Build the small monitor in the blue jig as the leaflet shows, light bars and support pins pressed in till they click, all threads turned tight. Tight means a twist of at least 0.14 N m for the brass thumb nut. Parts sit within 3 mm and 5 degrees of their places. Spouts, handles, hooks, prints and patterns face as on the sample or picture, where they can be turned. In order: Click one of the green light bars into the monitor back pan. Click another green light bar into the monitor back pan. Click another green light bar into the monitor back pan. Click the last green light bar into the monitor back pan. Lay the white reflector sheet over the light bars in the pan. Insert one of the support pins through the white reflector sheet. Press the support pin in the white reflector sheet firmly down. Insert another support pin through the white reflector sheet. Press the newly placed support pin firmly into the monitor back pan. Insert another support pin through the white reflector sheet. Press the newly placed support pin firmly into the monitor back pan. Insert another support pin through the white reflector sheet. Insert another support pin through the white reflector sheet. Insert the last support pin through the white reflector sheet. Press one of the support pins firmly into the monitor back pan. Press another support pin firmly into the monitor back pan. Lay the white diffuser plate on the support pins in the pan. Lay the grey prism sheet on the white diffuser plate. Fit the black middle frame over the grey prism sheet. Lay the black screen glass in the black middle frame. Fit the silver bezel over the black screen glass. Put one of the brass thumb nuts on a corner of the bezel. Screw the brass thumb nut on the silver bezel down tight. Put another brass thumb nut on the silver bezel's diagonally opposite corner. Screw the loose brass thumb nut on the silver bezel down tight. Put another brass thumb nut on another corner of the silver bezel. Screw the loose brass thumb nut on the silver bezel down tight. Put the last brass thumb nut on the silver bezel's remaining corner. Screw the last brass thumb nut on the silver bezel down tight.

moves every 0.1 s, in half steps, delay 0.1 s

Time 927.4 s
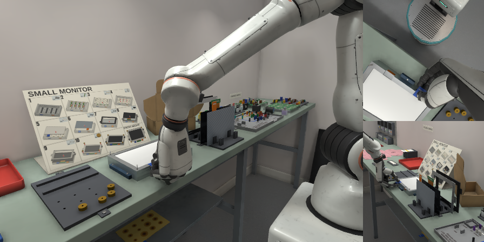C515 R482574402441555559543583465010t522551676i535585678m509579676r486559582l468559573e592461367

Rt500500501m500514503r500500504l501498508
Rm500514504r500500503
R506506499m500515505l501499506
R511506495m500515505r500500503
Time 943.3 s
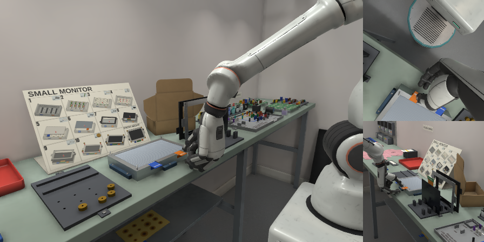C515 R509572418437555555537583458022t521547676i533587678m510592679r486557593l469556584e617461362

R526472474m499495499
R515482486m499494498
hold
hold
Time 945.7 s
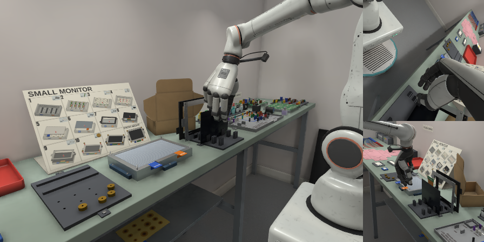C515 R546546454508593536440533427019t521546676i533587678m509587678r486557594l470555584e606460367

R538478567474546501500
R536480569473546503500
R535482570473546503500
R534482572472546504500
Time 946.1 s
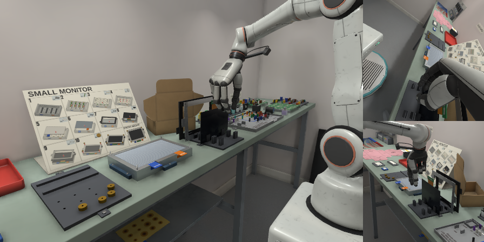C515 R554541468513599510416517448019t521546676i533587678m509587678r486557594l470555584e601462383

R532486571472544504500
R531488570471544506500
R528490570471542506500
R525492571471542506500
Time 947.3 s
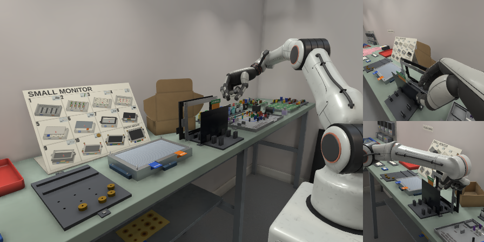C515 R565537511468575442409491540019t521546676i533587678m509587678r486557594l470555584e610492434

R483524564465536521500
R477528562465536524500
R470532562465534524500
R463534557465532524500
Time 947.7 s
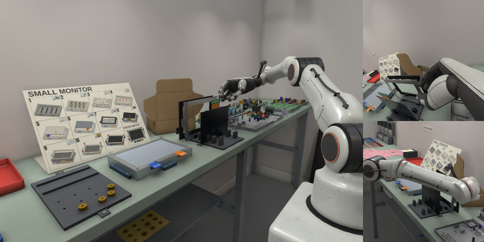C515 R561541526441550436424492564019t521546676i533587678m509587678r486557594l470555584e614507444

R464532546472528522500
R473524530482520514500
R481512516490512507500
R489504505
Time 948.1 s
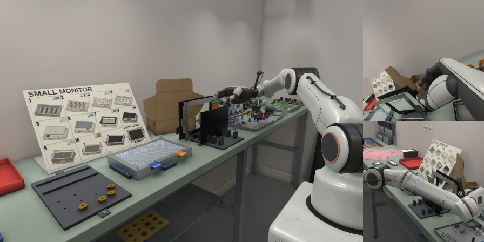C515 R554545535426529440436496577019t521547676i533587678m509587678r486557594l470555584e614515448

hold
hold
hold
hold
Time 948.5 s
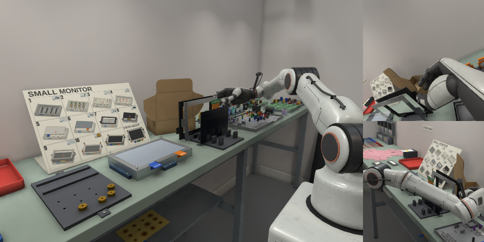C515 R553546536425528440437496578019t521547676i533587678m509587678r486557594l470555584e614515448

R498498496
R498498493
R498498493
hold
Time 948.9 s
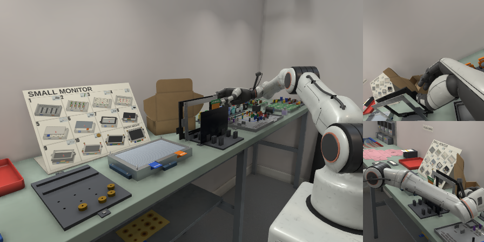C515 R553546535425528441437496578019t521547676i533587678m509587678r486557594l470555584e613514448

hold
R485502484500500503500
R471508472
R468506472
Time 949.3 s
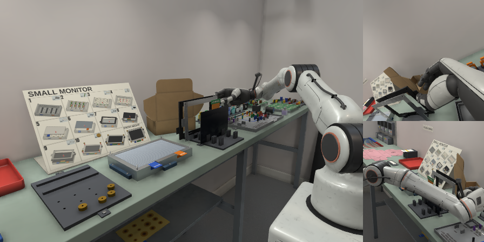C515 R550547533424527441437495578019t521547676i533587678m509587678r486557594l470555584e613512447

R480504480t500502500i500498500m500497500
R489502487t500504500i500496500m500495500
R495500494i500496500m500495500
Rt500504500i500495500m500495500
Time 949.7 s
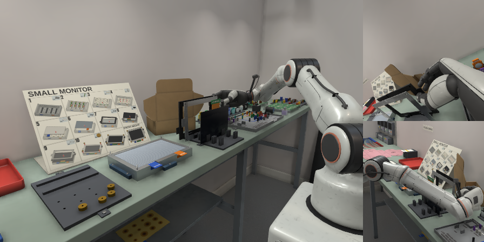C515 R546548530424527441437495578014t521549676i533584678m509583678r486557594l470555584e611507445

Rt500503500i500495500m500495500
Rt500503500i500495500m500495500
Rt500504500i500495500m500495500
Ri500495500m500495500
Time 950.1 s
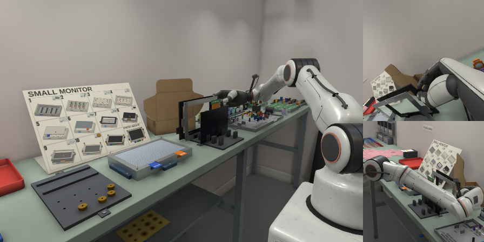C515 R546548530424527441437495578004t521553676i533578678m509577678r486557594l470555584e611507445

Rt500504500i500495500
Rt501511496i499495498m499495497r500500499l500501499
Rt503524490i498491495m499490493r500500496l501501496
Rt504534485i496486493m498485491
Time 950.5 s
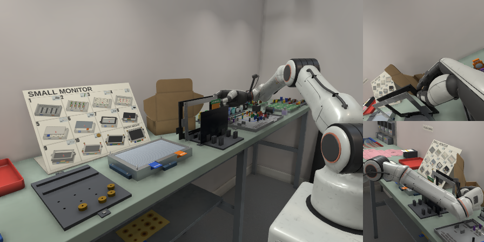C515 R546548530424527441437495578000t521555676i533575678m509575678r486557593l469556584e611507445

R502496497t504531486r500500496l501501496
Ri496485494m499484492r500500496l501501496
Rr500501496
Rr500501496l500501497
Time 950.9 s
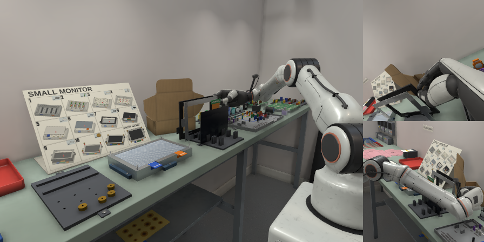C515 R546548530424527441437495578000t521557675i532575677m509575677r486557587l470557578e611507445

Rt504530487r500501496l500501497
R501494496
R501486496r500501496l500501497
R500472497
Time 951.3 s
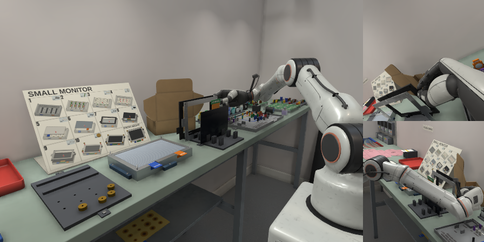C515 R547547530424527441437495578000t521557675i532575678m510575677r486558583l470558575e611507444

R500456497
R500446497r499502498l500501499
R501440496
R498434493
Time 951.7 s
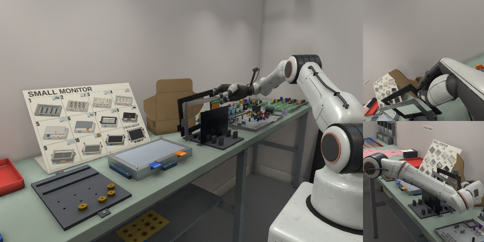C515 R546538530424528441437495578000t521557675i532575678m510574677r486559580l469559573e611504443

R491424489
R484416481
R479408475
R474406468
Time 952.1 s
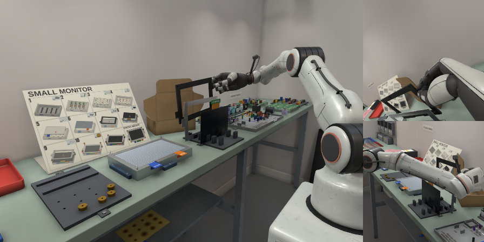C515 R545524528424528441437495578000t521557675i532575678m510574677r485560580l469560573e610498439

R470408463
R465412460
R462414457
R461418454
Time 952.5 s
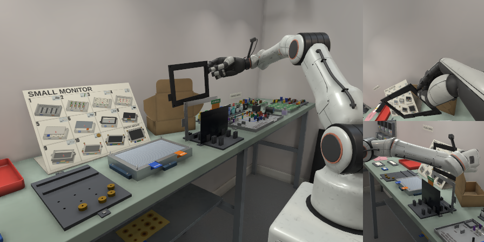C515 R537502520424528441437495578000t521557675i532575678m510574677r485560580l469560573e607488431

R460420453
R466436458
R475456469
R489476485
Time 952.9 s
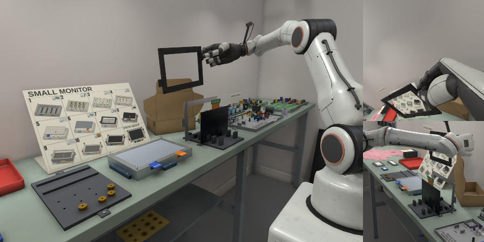C515 R529487511424528441437495578000t521557675i532575678m510574677r485560580l469560573e604480422

R498490493
hold
hold
hold
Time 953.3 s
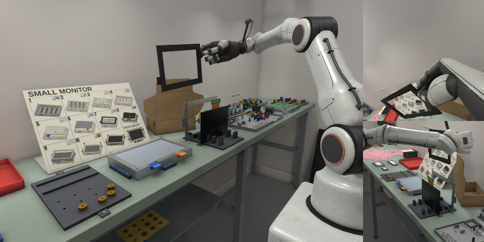C515 R528485510424528441437495578000t521557675i532575678m510574677r485560580l469560573e603478420

B501504500
B502513501
B504521501
B504520501
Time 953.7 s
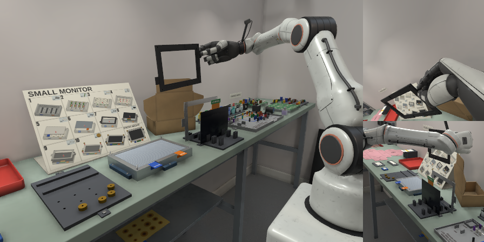C515 R525485508424528441437495578000t521557675i532575678m510574677r485560580l469560573e601478419

hold
R504498501
hold
hold
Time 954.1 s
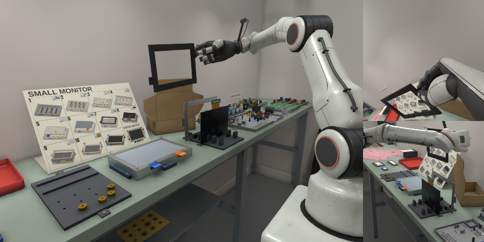C515 R521485505425528441437495578000t521557675i532575678m510574677r485560580l469560573e597478415

hold
Rt503529487m497484491r500501499
hold
hold
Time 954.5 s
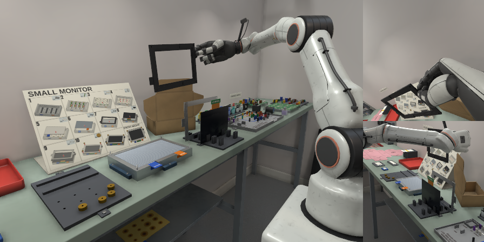C515 R521485505425528441437495578000t521557675i532575678m508574677r486560580l469560572e597478416

hold
R495494484502496497500m501485493
R487490468504488491500
R473484443507478483500
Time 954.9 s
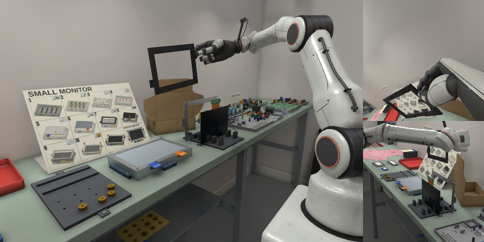C515 R520485503426530439435496576000t520557675i532575678m508574677r486561579l469560572e597478415

R464484424511472476500
R460490409515466473500
R462498403515464473500
R462506403515462473500
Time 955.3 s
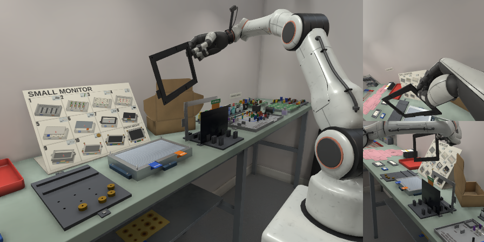C515 R513484486448547429420503560000t521557675i532575678m509574677r486561579l469560572e592477414

R464512404513462475500
R465520402513462475500
R466522401516462475500
R467526404516462475500
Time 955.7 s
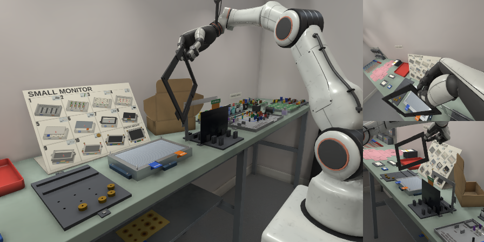C515 R507489465478562425409514538000t521557675i532575678m509574677r486561579l469560572e585475409

R465530402515460476500
R467534403515460476500
R467538403517462477500
R467540404517462477500
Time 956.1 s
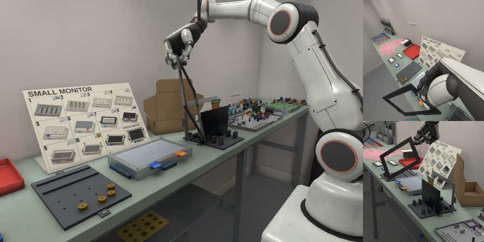C515 R501497445511572432405528514000t521557675i532575678m509574677r486561579l469560572e578473403

R468542402518460476500
R467544403518458476500
R464546404519458477500
R464550404519458477500
